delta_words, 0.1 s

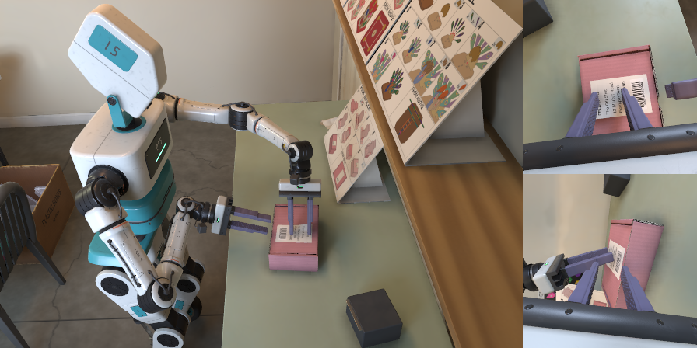R -46 1068 1083, 96 26 -8, -26 97 2, 44. L 64 1086 1070, -3 93 -38, -99 1 10, 44. Base. Camera 1171, -3 62 78, 100 6 0

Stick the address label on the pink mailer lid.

R up 16 near 36 ccw 6 open 5 L left 6 up 15 away 1 tipleft 1 B500500500
